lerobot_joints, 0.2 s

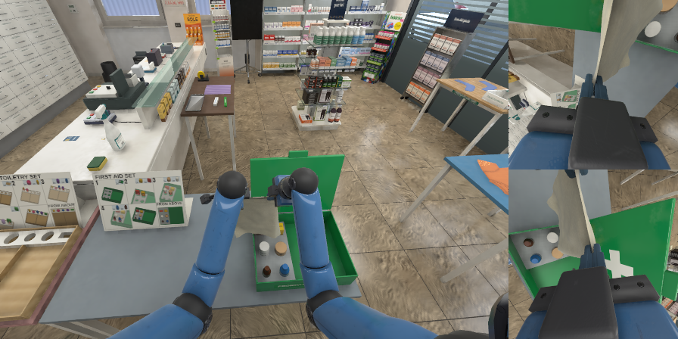R joints -7 19 117 12 -105 -81, 585 -108 1148, 48 26 -83, 86 0 50, 4. L joints -26 25 110 -14 -107 -70, 584 21 1147, 50 0 -87, -87 0 -50, 6. Torso joints 796. Base. Camera 114 -8 1727, 73 -6 -68, -8 -100 0
{"right_j1.pos": -7.1, "right_j2.pos": 19.2, "right_j3.pos": 117.4, "right_j4.pos": 12.0, "right_j5.pos": -104.7, "right_j6.pos": -80.8, "right_grip.pos": 4, "left_j1.pos": -26.4, "left_j2.pos": 24.6, "left_j3.pos": 109.7, "left_j4.pos": -13.5, "left_j5.pos": -106.6, "left_j6.pos": -70.4, "left_grip.pos": 7, "t1.pos": 795.9, "forward.pos": 0.0, "left.pos": 0.0, "turn_left.pos": 0.0}

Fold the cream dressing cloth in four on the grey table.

{"right_j1.pos": -7.4, "right_j2.pos": 19.3, "right_j3.pos": 117.2, "right_j4.pos": 11.4, "right_j5.pos": -104.6, "right_j6.pos": -80.5, "right_grip.pos": 6, "left_j1.pos": -26.0, "left_j2.pos": 24.6, "left_j3.pos": 109.7, "left_j4.pos": -13.2, "left_j5.pos": -106.6, "left_j6.pos": -70.9, "left_grip.pos": 6, "t1.pos": 795.9, "forward.pos": 4.2, "left.pos": -55.2, "turn_left.pos": 0.1}
